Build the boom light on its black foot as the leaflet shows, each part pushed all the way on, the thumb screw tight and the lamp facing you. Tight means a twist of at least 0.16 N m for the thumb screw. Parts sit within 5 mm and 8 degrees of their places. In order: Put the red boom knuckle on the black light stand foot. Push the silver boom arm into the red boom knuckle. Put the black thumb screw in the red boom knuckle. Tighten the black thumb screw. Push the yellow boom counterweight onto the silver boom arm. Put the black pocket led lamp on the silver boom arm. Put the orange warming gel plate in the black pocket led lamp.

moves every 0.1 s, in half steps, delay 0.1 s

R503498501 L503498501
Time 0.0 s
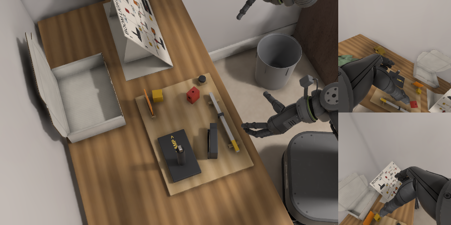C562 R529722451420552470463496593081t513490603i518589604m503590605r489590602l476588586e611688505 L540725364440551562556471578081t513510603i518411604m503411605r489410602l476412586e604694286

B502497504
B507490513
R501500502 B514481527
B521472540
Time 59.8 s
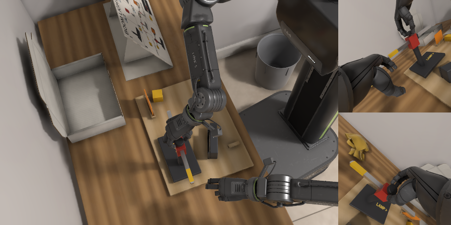C562 R489771363501600502410501457029t511519604i520561605m505560605r492536547l482535543e505703446 L518786334469592523595531503052t513493604i520429605m505428605r491466555l482467550e627739318

R500494504496348500500t501499500r500499504l500498505
R497494504496354500500m501500500
R495496503495358498500m501500500r500500502
R497496502495356498500t500503500i500496500m501497500r500500505l501500503
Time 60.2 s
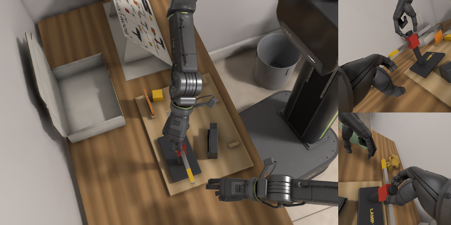C562 R489770364500600503472503404030t512518604i520561605m505561605r492534551l482533547e497710459 L519786334469592523595531503052t513493604i520429605m505428605r491466555l482467550e627739318

R497498502496350497500t500505500i500495500m500496500
R499498503495354496500i500495500m500496500
R504500503495392496500t501503500i500498500m500499500
R506500503495436496500t501511497i499494498m500496498r500500498l500500498
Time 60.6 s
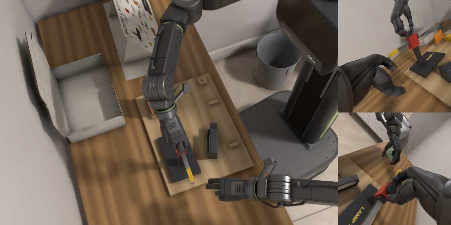C562 R488770363498600502549503413024t512521604i520558606m506557605r492534556l482533550e498725452 L518786334469592523595531503052t513493604i520429605m505428605r491466555l482467550e627739318

Rt502520493i498490497m499492497
Rt502524491i498488496m499490496r500500497
R505498504l501500498
Rt501524491i499486496m500489496r500500498
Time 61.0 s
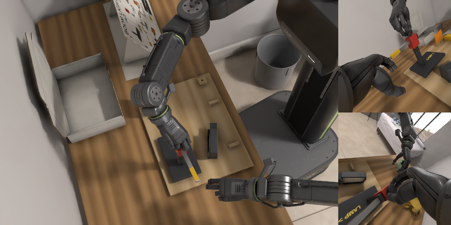C562 R488770363500600500571500429020t513524604i519556605m505556604r492534553l482533548e502727445 L518786334469592523595531503052t513493604i520429605m505428605r491466555l482467550e627739318

Rr500500498l501500498
Rt501521493i499488497m500490497r500500498l500500498
R502500503500518500500t501519494i499491497m500492497r500500498l500500498e490494515
R501500502500564500500t501515496i499492498m500494498r499500498l500500498
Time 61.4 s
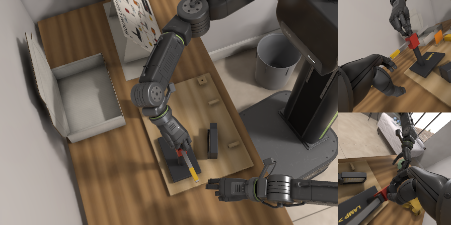C562 R489770363499600500571500429020t512523604i520555605m505556605r492534551l483533546e502727445 L519786334469592523595531503052t513493604i520429605m505428605r491466555l482467550e627739318

R501500502500606500500t501512496i499494498m500495498r499500498
R502500503500634500500t501511497i499495499m500496499r500501498l500501499e464436587
R505500504497642499500t502509498i499496499m500497499l500501499
R505500504495642498500t502511498m500496499r500501499
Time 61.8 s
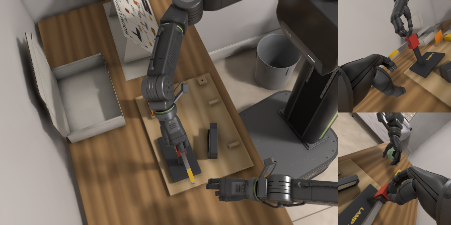C562 R488770363498600502533503406021t511522604i521555605m505556605r492534549l482533544e497722455 L519786334469592523595531503052t513493604i520429605m505428605r491466555l482467550e627739318

R505500504495640498500t503513496i499494498m500495498l500501499
R504500503496642500500t503515496i499493498m500494498r499501499
R501500502497650502500m500493498
R501498502497656504500t504517495i498491498m499491497r500501499e551478414
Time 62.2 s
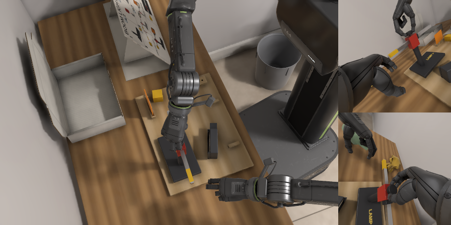C562 R489770363501600502458502409020t510523604i521555605m506557604r492535548l482535543e498706457 L519786334469592523595531503052t513493604i520429605m505428605r491466555l482467550e627739318

R500498500497660504500t505518495m499490497
R499498503498662505500
R502502503502658503500t504515496i499492498m500492498e601504370
R503500505502628503500t501507498i500497499m500498499e606492383
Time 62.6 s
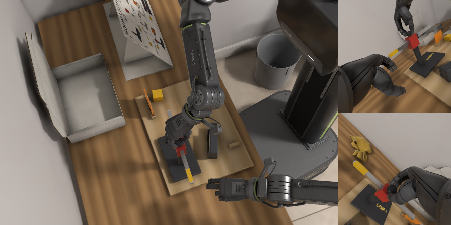C562 R488770363501600500404501472020t512523604i520555605m505555604r492536547l482535543e506704443 L519786334469592523595531503052t513493604i520429605m505428605r491466555l482467550e627739318

R504498503502584503500t499501500i500501500m500502500e592484414
R504498503499508503500t499500500i500502500m500502500e521488484
R502500503500434500500t500499500i500502500m500502500e449502552
R502498503500380500500t500498500i500503500m500502500e407510600
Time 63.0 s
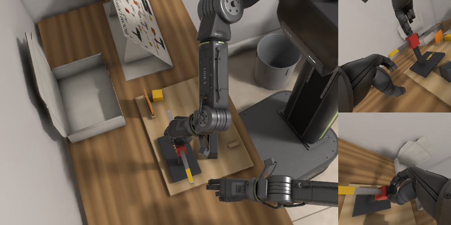C562 R489770363500600501403500524023t511521604i520557605m505558605r492536547l482535543e519702430 L519786333469592523595531503052t513493604i520429605m505428605r491466555l482467550e627739318

R502496503499352498500t500497500i500503500m500503500
R504492503497340499500m500502500
R506494503497336499500t500499499m500501500e428524609
R505494504497340499500t501499500i500501500r500499501l500498502
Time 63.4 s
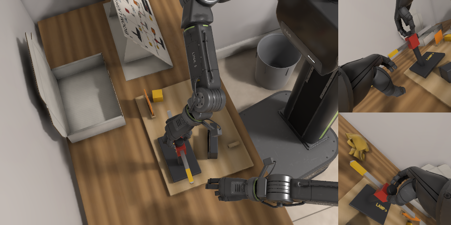C562 R488771363501600502410501456029t511519604i521560605m505560605r492536547l482535543e505703446 L518786334469592523595531503052t513493604i520429605m505428605r491466555l482467550e627739318

R502496503497348499500r500498505l500498505
R497496502496354500500
R497496502495356498500
R497496502495356498500t501504500i499496500m500497501r500500505l501500503
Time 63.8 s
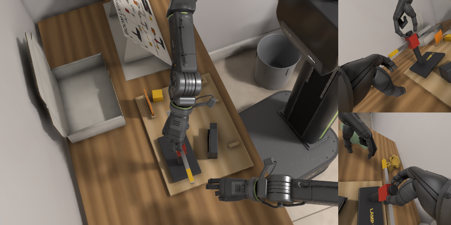C562 R489770364500600503473503404031t512518604i521561605m505561605r492534551l482533547e497710458 L519786334469592523595531503052t513493604i520429605m505428605r491466555l482467550e627739318

R497498502495350496500t501505500i499495500m500496501r500500504
R499498503495358496500i500495500m500496500
R504500503494396494500t500504499i500498499m500498499
Rt501513497i499493498m500495498r500500498l500500499
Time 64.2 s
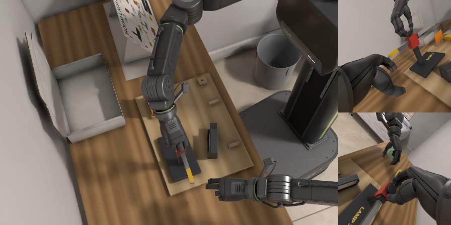C562 R488770363498600502550503413024t513521604i520558606m505557605r492534555l482533550e498725452 L518786334469592523595531503052t513493604i520429605m505428605r491466555l482467550e627739318

Rt501523492i498489496m500491496l500500498
R505498504500492500500t502525491i498488497m500490496r500500497
R505498504t502525491i499487497m500489496l501500498
Rr500500498l501501498
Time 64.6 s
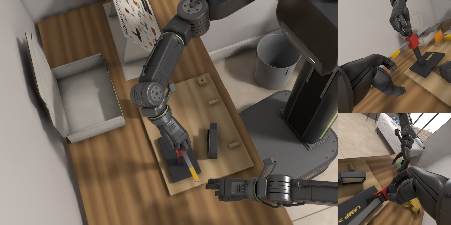C562 R488770363500600500570500428020t513523604i519556605m505556604r492534553l482533548e502727445 L518786334469592523595531503052t513493604i520429605m505428605r491466555l482467550e627739318

R504498503500514500500t502522492i499488496m499490496r500500498e492490511
R502500503501558502500t502519494i498491497m499492497r500500498l500500498
R503500505501602502500t501515496i499493498m500494498r500500498l500500498
R503500505498632501500t501509498i499496499m500497499r500500498
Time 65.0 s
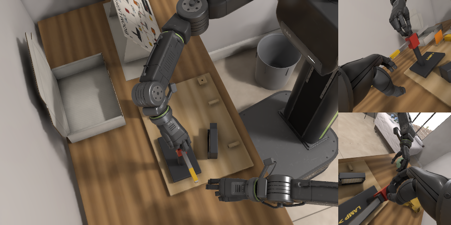C562 R488770363499600501564501423020t512523604i520556605m505555605r492534551l483533546e500726447 L519786334469592523595531503052t513493604i520429605m505428605r491466555l482467550e627739318

R505500504496642500500r500500498l500500498
R506500503495642498500t502510497r500501498l500501499e504394528
R506500503495640498500t502512497i499495499m500496499l500501499
R504500503496642500500
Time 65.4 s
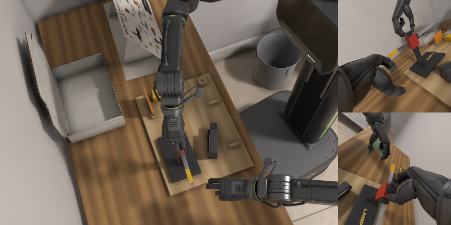C562 R489770363498600503496503400021t511522604i520556605m505556605r492534548l482534544e496715459 L519786334469592523595531503052t513493604i520429605m505428605r491466555l482467550e627739318

R502500503497648502500t504515496i499493499m500493498r499501499l500501499e543446437
R501498502497654504500i499492498m500492497
R500498500496658505500
R500500500498660505500t504512497i499493498r500501500
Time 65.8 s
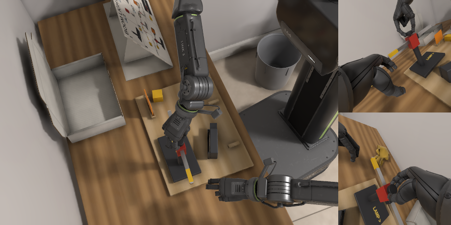C562 R489770363501600502426502433020t511524604i520556606m505557605r491535547l482535543e502703451 L519786334469592523595531503052t513493604i520429605m505428605r491466555l482467550e627739318

R502502503501658506500t503511497i499494498m500494498e600504371
R502500503502632503500t501506499i499498500m500498500e606494383
R504498503502590503500t499501500i500501501m500501501r500499500e593488411
R504498503499516503500t499500500i500501500m500502500e527490475
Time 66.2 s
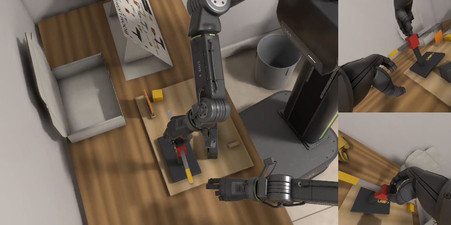C562 R489770363501600501400501510021t512522604i520556605m505556604r491536547l482535543e514703434 L519786334469592523595531503052t513493604i520429605m505428605r491466555l482467550e627739318

R502500503501440502500t500499500i500502500m500502500e456500548
R502498503500382500500t501498500i500502500m500502500e410508597
R502496503500352500500t500497500i500503500m500503500
R504492503497340499500m500502500
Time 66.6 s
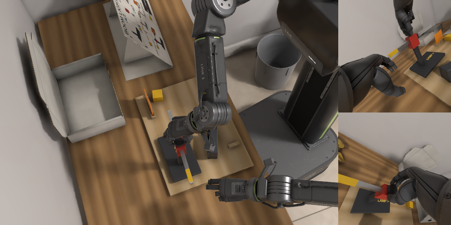C562 R489771363500600502400500499025t512521604i520559606m505559605r492535547l482535543e513702436 L519786334469592523595531503052t513493604i520429605m505428605r491466555l482467550e627739318

R504494503497338499500t500498500i500502500m500501500
R504494503497340499500r500498502l500499501e440538598
R500496504497346499500t501499500r500499505l500498504
R497494504496352500500l500499503
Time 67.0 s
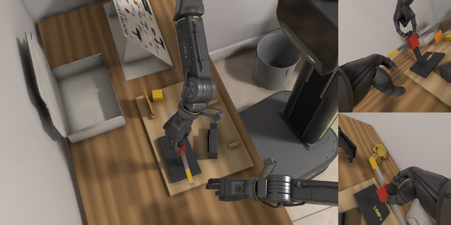C562 R489771363500600503436503423030t512518604i520561606m505561605r492534548l482535543e500705453 L519786334469592523595531503052t513493604i520429605m505428605r491466555l482467550e627739318

R497496502495358498500
R497496502495356498500t500504500i500495500m500497500r500500504l501499504
R497498502495350496500t500505500i500494500m500495500l501499504
R499498503495354496500t500505500
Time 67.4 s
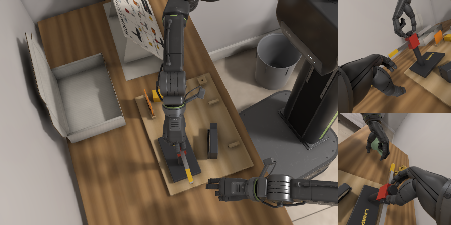C562 R489770363498600503510503401029t512519604i520560606m505560605r492534553l482533547e496718458 L519786334469592523595531503052t513493604i520429605m505428605r491466555l482467550e627739318

R504500503494392494500i499497499m500499499
R506500503495438496500t501512497i499492498m500496498r500500499l500500499
Rt502522492i498488496m500492496r500500497l500500498
Rt501523492m500491497
